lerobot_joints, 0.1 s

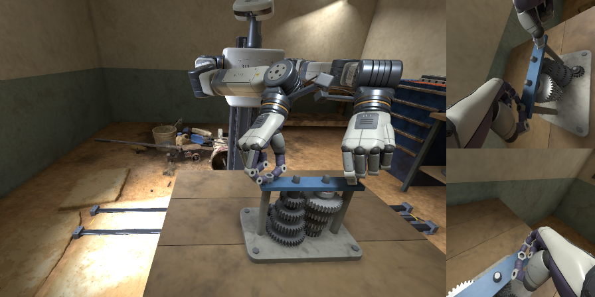R joints 85 3 -74 43 36 -82 105, 802 -89 159, 33 20 -92, 52 -85 0, 7, tips 18 31 106, 18 61 109, 6 44 66, -10 42 59, -22 40 53. L joints 92 9 -89 36 89 -53 -22, 804 89 161, 18 18 -97, -73 69 -1, 7, tips 18 -31 107, 18 -61 108, 6 -45 63, -10 -43 56, -22 -41 51. Torso joints 602. Base. Camera 1124 -206 386, -90 6 -43, 5 100 3
{"right_j1.pos": 85.2, "right_j2.pos": 3.5, "right_j3.pos": -74.3, "right_j4.pos": 42.9, "right_j5.pos": 35.7, "right_j6.pos": -81.8, "right_j7.pos": 104.7, "right_grip.pos": 7, "right_thumb_x.pos": 18.0, "right_thumb_y.pos": 30.9, "right_thumb_z.pos": 106.5, "right_index_x.pos": 17.8, "right_index_y.pos": 61.5, "right_index_z.pos": 108.5, "right_middle_x.pos": 6.4, "right_middle_y.pos": 44.1, "right_middle_z.pos": 65.6, "right_ring_x.pos": -10.2, "right_ring_y.pos": 41.5, "right_ring_z.pos": 59.1, "right_little_x.pos": -22.0, "right_little_y.pos": 40.4, "right_little_z.pos": 52.9, "left_j1.pos": 92.3, "left_j2.pos": 9.4, "left_j3.pos": -89.0, "left_j4.pos": 35.9, "left_j5.pos": 89.0, "left_j6.pos": -52.9, "left_j7.pos": -21.5, "left_grip.pos": 7, "left_thumb_x.pos": 18.1, "left_thumb_y.pos": -30.6, "left_thumb_z.pos": 107.0, "left_index_x.pos": 18.0, "left_index_y.pos": -60.9, "left_index_z.pos": 108.2, "left_middle_x.pos": 6.2, "left_middle_y.pos": -44.7, "left_middle_z.pos": 62.6, "left_ring_x.pos": -10.0, "left_ring_y.pos": -42.9, "left_ring_z.pos": 55.9, "left_little_x.pos": -21.6, "left_little_y.pos": -41.4, "left_little_z.pos": 50.9, "t1.pos": 602.5, "forward.pos": 0.0, "left.pos": 0.0, "turn_left.pos": 0.0}

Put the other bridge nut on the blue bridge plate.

{"right_j1.pos": 84.6, "right_j2.pos": 11.2, "right_j3.pos": -73.6, "right_j4.pos": 49.9, "right_j5.pos": 45.7, "right_j6.pos": -70.1, "right_j7.pos": 78.8, "right_grip.pos": 15, "right_thumb_x.pos": 17.5, "right_thumb_y.pos": 26.8, "right_thumb_z.pos": 106.5, "right_index_x.pos": 16.9, "right_index_y.pos": 67.6, "right_index_z.pos": 107.5, "right_middle_x.pos": 6.4, "right_middle_y.pos": 43.7, "right_middle_z.pos": 68.6, "right_ring_x.pos": -10.2, "right_ring_y.pos": 41.5, "right_ring_z.pos": 60.6, "right_little_x.pos": -21.5, "right_little_y.pos": 40.4, "right_little_z.pos": 54.9, "left_j1.pos": 93.3, "left_j2.pos": 8.6, "left_j3.pos": -91.7, "left_j4.pos": 34.8, "left_j5.pos": 86.4, "left_j6.pos": -54.8, "left_j7.pos": 7.4, "left_grip.pos": 15, "left_thumb_x.pos": 17.7, "left_thumb_y.pos": -25.6, "left_thumb_z.pos": 107.0, "left_index_x.pos": 16.9, "left_index_y.pos": -67.1, "left_index_z.pos": 107.2, "left_middle_x.pos": 6.2, "left_middle_y.pos": -44.2, "left_middle_z.pos": 65.6, "left_ring_x.pos": -10.0, "left_ring_y.pos": -41.9, "left_ring_z.pos": 58.4, "left_little_x.pos": -21.6, "left_little_y.pos": -40.9, "left_little_z.pos": 52.9, "t1.pos": 602.5, "forward.pos": 0.0, "left.pos": -0.1, "turn_left.pos": 0.0}
